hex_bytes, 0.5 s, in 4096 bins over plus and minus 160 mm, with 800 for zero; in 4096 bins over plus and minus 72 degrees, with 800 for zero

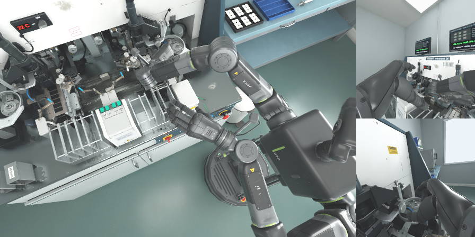R -55 734 625, -15 57 81, 82 -38 42, 40, tips 15 10 124, 15 85 125, 6 44 69, -10 42 61, -22 40 55. L 44 572 247, -50 42 75, 73 67 11, 96, tips 15 12 123, 21 -106 124, 4 -106 125, -13 -107 122, -28 -104 102. Camera 1848, 3 94 34, 100 -3 0

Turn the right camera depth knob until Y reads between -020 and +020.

83E8E245D8E884D95A4297FF7537F780B8AC7EA8007FA8237FB8178257FE7F383B8008017FE800800800000800800800800800800800800800800800800800800800
